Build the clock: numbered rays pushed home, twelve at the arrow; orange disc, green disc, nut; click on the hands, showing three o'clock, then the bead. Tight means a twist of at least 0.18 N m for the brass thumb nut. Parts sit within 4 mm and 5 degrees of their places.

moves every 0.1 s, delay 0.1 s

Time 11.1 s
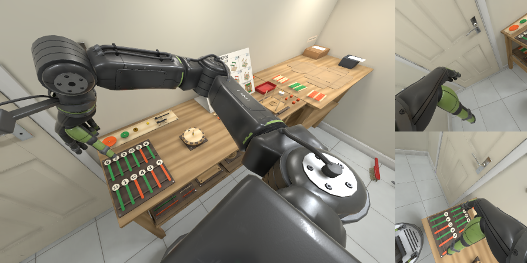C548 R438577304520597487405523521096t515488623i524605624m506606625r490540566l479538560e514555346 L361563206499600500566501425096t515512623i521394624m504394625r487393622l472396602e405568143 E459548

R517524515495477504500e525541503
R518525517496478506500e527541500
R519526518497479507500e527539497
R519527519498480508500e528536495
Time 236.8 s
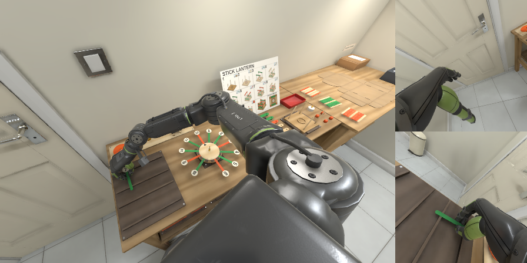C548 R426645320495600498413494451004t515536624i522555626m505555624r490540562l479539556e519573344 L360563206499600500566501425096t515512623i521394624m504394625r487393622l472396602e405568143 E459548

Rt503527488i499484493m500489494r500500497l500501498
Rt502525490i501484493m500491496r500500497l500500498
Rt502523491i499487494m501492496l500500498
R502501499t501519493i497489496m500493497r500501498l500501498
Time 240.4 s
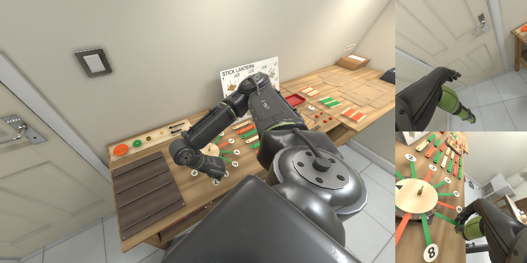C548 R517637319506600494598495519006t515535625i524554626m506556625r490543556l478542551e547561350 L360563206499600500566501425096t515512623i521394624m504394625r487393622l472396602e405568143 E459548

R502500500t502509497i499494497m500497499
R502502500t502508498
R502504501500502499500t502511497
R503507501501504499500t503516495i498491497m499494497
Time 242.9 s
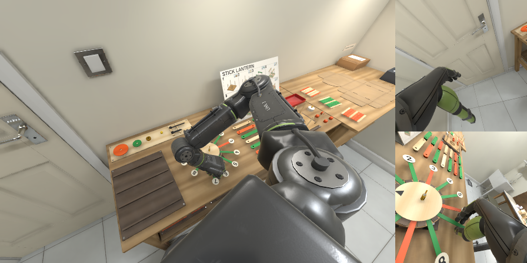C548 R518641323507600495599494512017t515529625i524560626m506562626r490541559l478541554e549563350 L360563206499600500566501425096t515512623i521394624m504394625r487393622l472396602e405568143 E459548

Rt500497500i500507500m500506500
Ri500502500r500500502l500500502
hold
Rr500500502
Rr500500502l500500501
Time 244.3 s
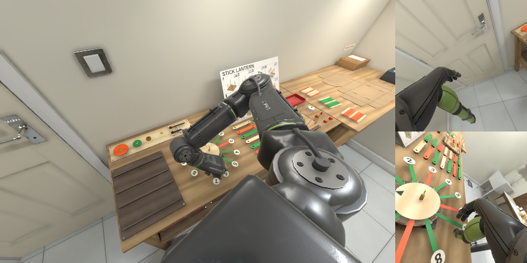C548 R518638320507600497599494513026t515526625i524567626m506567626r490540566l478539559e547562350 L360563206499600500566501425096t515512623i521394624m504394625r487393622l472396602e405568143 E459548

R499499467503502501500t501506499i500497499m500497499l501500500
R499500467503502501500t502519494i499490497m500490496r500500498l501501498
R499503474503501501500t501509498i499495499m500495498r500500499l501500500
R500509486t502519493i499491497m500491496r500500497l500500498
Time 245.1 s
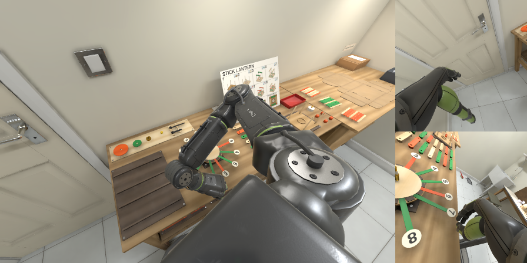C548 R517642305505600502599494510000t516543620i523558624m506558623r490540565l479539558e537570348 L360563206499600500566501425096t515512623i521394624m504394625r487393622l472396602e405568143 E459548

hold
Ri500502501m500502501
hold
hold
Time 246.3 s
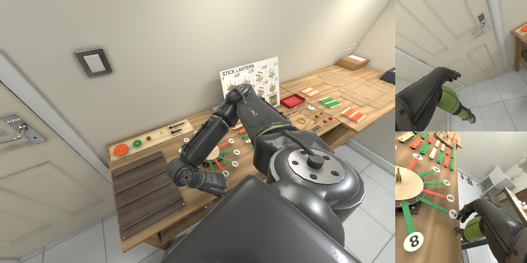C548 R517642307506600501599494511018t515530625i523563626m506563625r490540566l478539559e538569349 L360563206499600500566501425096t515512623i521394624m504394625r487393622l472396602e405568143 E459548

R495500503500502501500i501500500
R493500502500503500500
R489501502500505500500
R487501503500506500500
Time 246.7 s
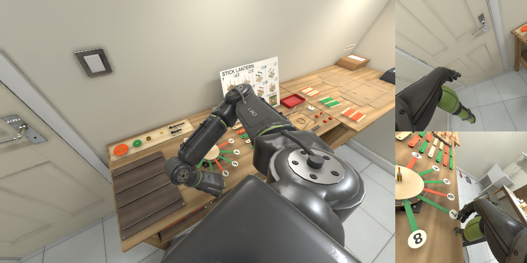C548 R514642307506600500600494505018t515530625i523563625m506563625r490540566l478539559e537570349 L360563206499600500566501425096t515512623i521394624m504394625r487393622l472396602e405568143 E459548

R488501503501505501500e491498500
R491501503501504501500
R494501503
R498500503500501500500i502500500
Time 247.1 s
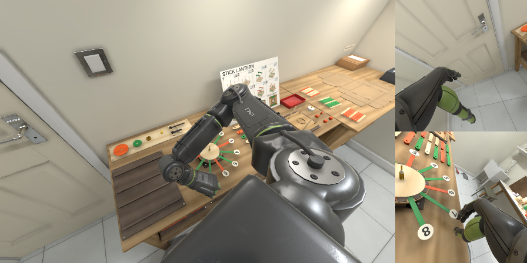C548 R510643307505600500600495499018t515530625i523563625m506563625r490540566l478539559e534569349 L361563206499600500566501425096t515512623i521394624m504394625r487393622l472396602e405568143 E459548

hold
hold
R500500503i501501500
Ri501502500
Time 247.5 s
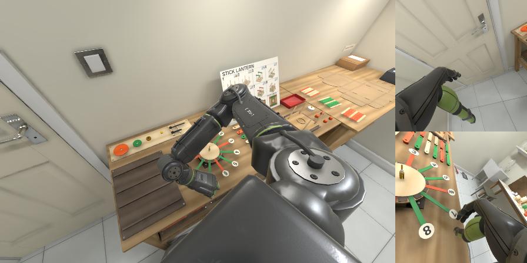C548 R510643307505600500600495499018t515530625i524562625m506563625r490540566l478539559e534569349 L361563206499600500566501425096t515512623i521394624m504394625r487393622l472396602e405568143 E459548

hold
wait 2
Ri501502501
R501500505i501503501
R501500507
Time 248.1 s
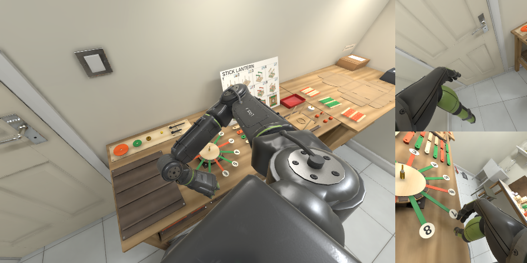C548 R510643307505600500600495499018t515530625i524563625m506563625r490540566l478539559e534569349 L361563206499600500566501425096t515512623i521394624m504394625r487393622l472396602e405568143 E459548

R501500510
R501500512
R501500512
R501500512501500500500
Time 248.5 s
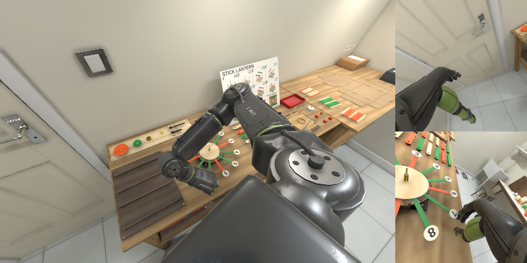C548 R510643311505600500600495499018t515530625i524563625m506563625r490540566l478539559e536568349 L361563206499600500566501425096t515512623i521394624m504394625r487393622l472396602e405568143 E459548

R501500511
R501500509
R501500507
hold
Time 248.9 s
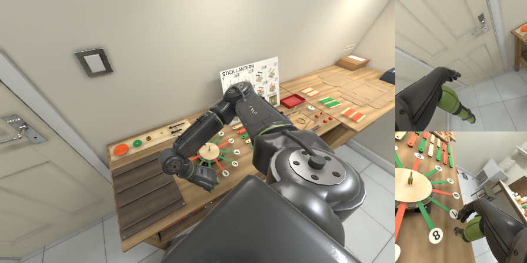C548 R510643312506600500600494498018t515530625i523563625m506563625r490540566l478539559e537568350 L361563206499600500566501425096t515512623i521394624m504394625r487393622l472396602e405568144 E459548

R500500506
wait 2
R501500503t500488500i502515501m500512500
R501500501t500477500i503529500m500524500
R501500498t500471500i503540497m500528500
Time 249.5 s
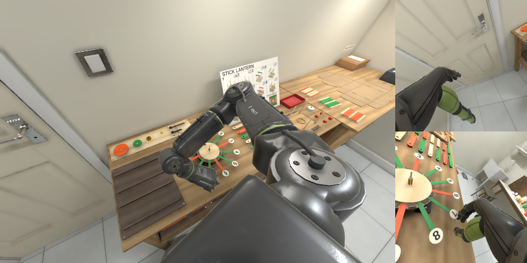C548 R510643312505600500600495498031t515525625i524571626m506569626r490540566l478539559e537568350 L361563207499600500566501425096t515512623i521394624m504394625r487393622l472396602e405568143 E459548

R501499495i500527496m500520499
R501496495i498506499
R502493498i498494502
R502487500i499492502m500501500
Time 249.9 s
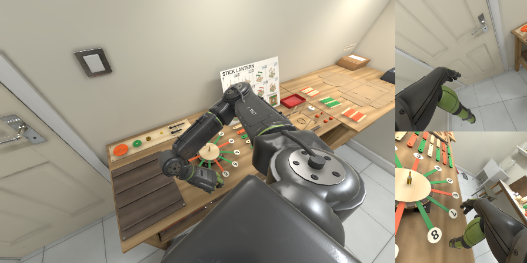C548 R510642311506600501600494499083t515500625i525600624m506594625r490540566l478539559e536568349 L360563206500600500566501425096t515512623i521394624m504394625r487393622l472396602e405568143 E459548

R501483501500501500500
R496486503500505500500
R491491505501511500500
R481496509501521500500
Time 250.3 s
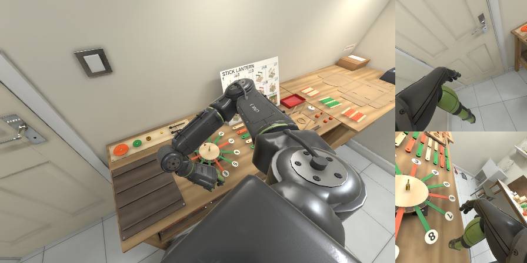C548 R509636311506600501600494493080t515499625i524594625m506594625r490540566l478539559e537565350 L360563206499600500566501425096t515512623i521394624m504394625r487393622l472396602e405568143 E459548

R472499513502531501500
R464500516503539501500e495499500
R459500518503543502500e494498500
R456499519502546502500
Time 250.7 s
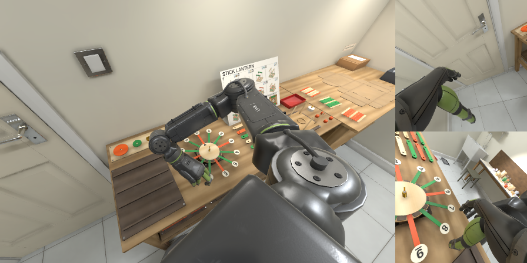C548 R495635317505600501584496446080t515499625i524594625m506594625r490540566l478539559e535564349 L360563206500600500566501425096t515512623i521394624m504394625r487393622l472396602e405568143 E459548

R456499520502547502500
R457500519503547502500
R457500519503547502500e499503499
R458500519502547502500e499500500
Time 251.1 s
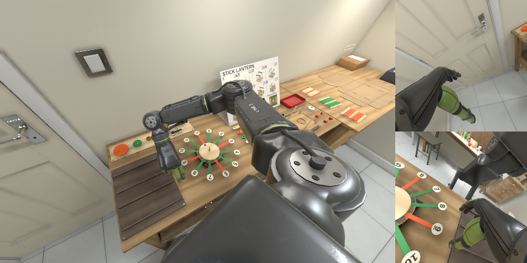C548 R475635325504600501528500404080t515499625i524594625m506594625r490540566l478539559e534567349 L360563206499600500566501425096t515512623i521394624m504394625r487393622l472396602e406568143 E459548

R457499519502547502500e499500500
R456499519502547502500e500503499
R456499519502548503500e499501500
R458500519502547503500e499499500
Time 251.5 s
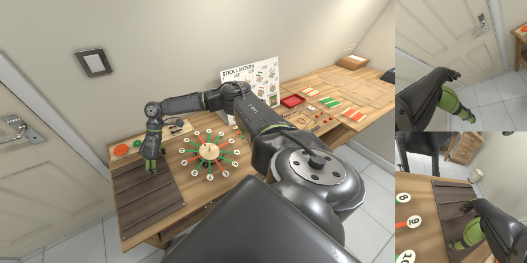C548 R455635333503600500457502410080t515499625i524594625m506594625r490540566l478539559e533567349 L360563206499600500566501425096t515512623i521394624m504394625r487393622l472396602e406568143 E459548

R458499519502546502500e494496500
R460499517502544502500e489492500
R462499515501541502500e482484500
R466499513501537503500e477479499
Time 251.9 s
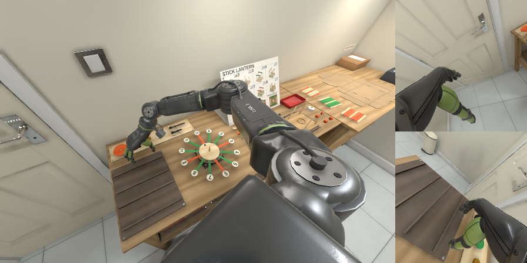C548 R434635342501600500407501464080t515499625i524594625m506594625r490540566l478539559e527563348 L360563206499600500566501425096t515512623i521394624m504394625r487393622l472396602e406568143 E459548

R469499513501534502500e473479497
R471499512501531502500e473488495
R470499512501532502500e475505492
R468499513501535501500e473517488
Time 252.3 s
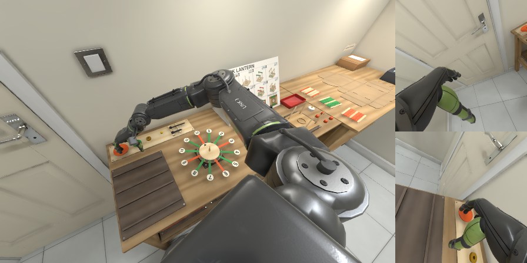C548 R422634347500600501400500507080t515499625i524594625m506594625r490540566l478539559e516558346 L361563206500600500566501425096t515512623i521394624m504394625r487393622l472396602e406567143 E459548

R468499513501535501500
R474503511501529501500
R480502508501522501500
R490503504501513501500
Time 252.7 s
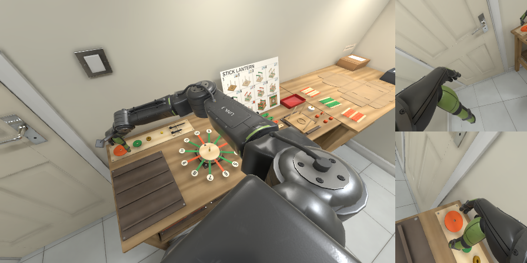C548 R409636352499600500415499552080t515499625i524594625m506594625r490540566l478539559e504565340 L361564206500600500566500425096t515512623i521394624m504394625r487393622l472396602e406568143 E459548

R496502502501506501500
hold
hold
hold
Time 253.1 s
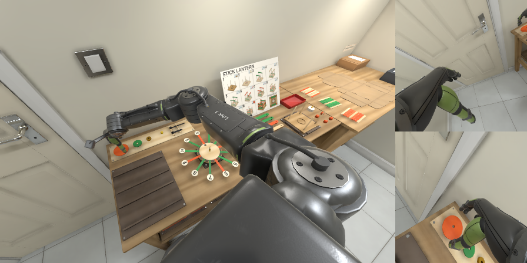C548 R407637354498600501420498560080t515499625i524594625m506594625r490540566l478539559e502566339 L361563206499600500566501425096t515512623i521394624m504394625r487393622l472396602e406568143 E459548

hold
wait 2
R502500500
R502502500
R501507500
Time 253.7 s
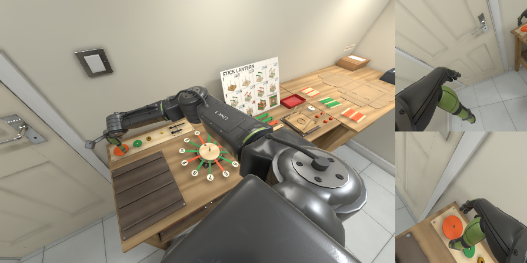C548 R407637353498600501420498560080t515499625i524594625m506594625r490540566l478539559e502566338 L361563206500600500566501425096t515512623i521394624m504394625r487393622l472396602e406568143 E459548

R501512500
R501514500
R501513500
R502509499
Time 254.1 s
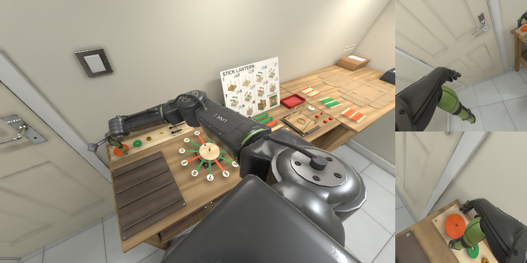C548 R407643353498600501420498560080t515499625i524594625m506594625r490540566l478539559e501570337 L361563206500600500566501425096t515512623i521394624m504394625r487393622l472396602e406568143 E459548

R502504500
hold
hold
Rt500505500i500495500m500495500
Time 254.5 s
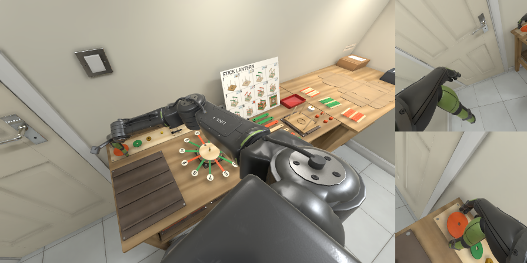C548 R407645353498600501420498560080t515499625i524594625m506594625r490540566l478539559e501571336 L361563206499600500566501425096t515512623i521394624m504394625r487393622l472396602e406568143 E459548

Rt500510500
Ri500495500m500495500
Rt500503500i500495500m500495500
R501499500t500502500i500495500m500495500
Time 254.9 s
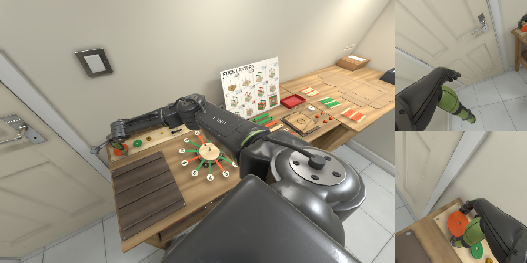C548 R407645353498600501420498560066t515507625i524588625m506588625r490540566l478539559e501571336 L361563206500600500566501425096t515512623i521394624m504394625r487393622l472396602e406568143 E459548

Rt500503500i500498500m500499500r500500499
Rt500508500m500499500r500500497l501500497
hold
Rt500508500i499497500m500497500r500500497
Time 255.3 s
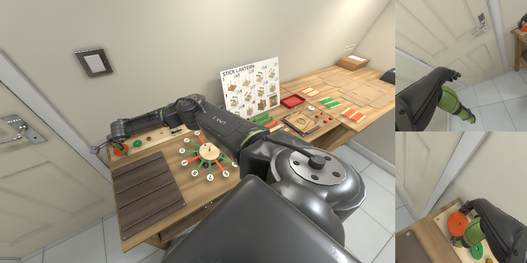C548 R407645353498600501420498560065t515508625i524588625m506588625r490540564l479539557e501571336 L361563206500600500566501425096t515512623i521394624m504394625r487393622l472396602e406568143 E459548

Ri499495500m500496500r500500497l500500498
Rt501506500m500495500l500500498
Rr500500497l500500498
R501497500r500500497l501501498
R501493500
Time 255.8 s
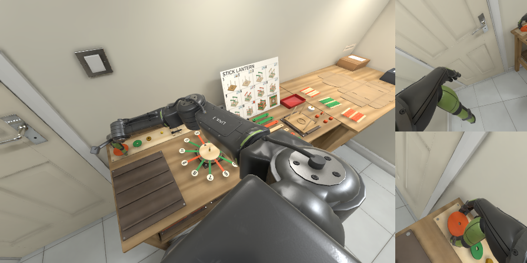C548 R407645353498600501420498560064t515508625i524587625m506587625r490540560l479540554e501571336 L361563206500600500566501425096t515512623i521394624m504394625r487393622l472396602e406568143 E459548

R502484500
R504476500m500497499r500501499l500501499e504484507
R510470500500499499500e509479510
R518467499500498499500e519479514
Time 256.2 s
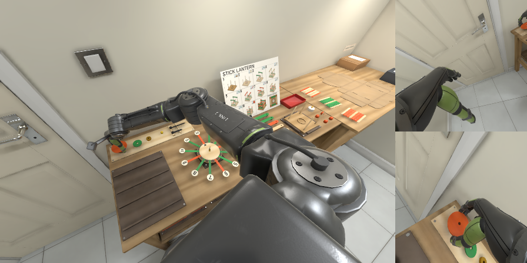C548 R409636353498600501419498559064t515508625i524587625m506587625r490541558l479541553e503564340 L361563206500600500566501425096t515512623i521394624m504394625r487393622l472396602e406568143 E459548

R532471499500495500500t499507499m500497500r499501499e534480519
R547480498499492500500e548483521
R558488498499491500500
R567495497499489500500
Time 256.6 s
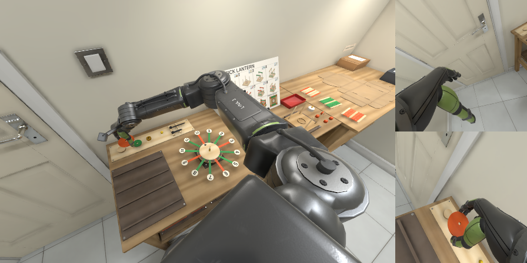C548 R427626353498600502414498551064t514508624i524587625m506587625r490542558l479541553e523557348 L361563206500600500566501425096t515512623i521394624m504394625r487393622l472396602e406568143 E459548

R570498497499488500500
R570500496499489500500e568493501
R570501496500489499500e567492495
R570501496500488499500t501507500r500501499e567490489
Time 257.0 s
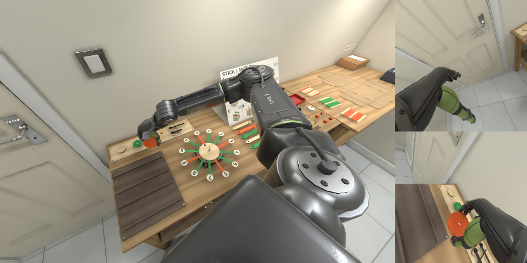C548 R456626352498600502407497535064t514508624i524587625m506587625r490542558l479541553e553555350 L360564206499600500566501425096t515512623i521394624m504394625r487393622l472396602e406568142 E459548

R571501496499488500500
R571498497499488500500
R570500497499488500500
R568501498500489500500
